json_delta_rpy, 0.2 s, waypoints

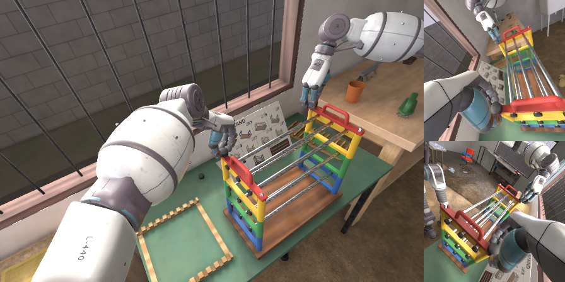R 664 -207 412, 2 -9 -100, -21 97 -10, 23, tips 18 36 153, 33 81 154, 9 77 155. L 662 212 415, -3 8 -100, -40 91 9, 23, tips 22 -35 152, 34 -81 154, 9 -75 153. Base. Camera 211 444 918, 68 -30 -67, -51 -85 -13

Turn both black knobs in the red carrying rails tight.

{"right": {"position": {"x": -1.5, "y": 0.2, "z": 0.6}, "rotation": {"roll": 0.6, "pitch": -0.2, "yaw": -13.6}, "grip": 0.05, "thumb": {"thumb_x": 5.1, "thumb_y": 8.3, "thumb_z": -1.4}, "index": {"index_x": -0.2, "index_y": -0.7, "index_z": -0.2}, "middle": {"middle_x": -0.4, "middle_y": -6.0, "middle_z": -2.5}}, "left": {"position": {"x": -1.8, "y": -0.1, "z": -0.5}, "rotation": {"roll": 0.2, "pitch": 0.6, "yaw": -22.6}, "grip": 0.06, "thumb": {"thumb_x": 0.1, "thumb_y": -7.1, "thumb_z": -1.5}, "index": {"index_x": -0.8, "index_y": 7.1, "index_z": -0.9}, "middle": {"middle_x": 0.2, "middle_y": 1.3, "middle_z": -0.5}}, "base": {"forward": -0.1, "left": 0.1, "turn_left": 0.0}}
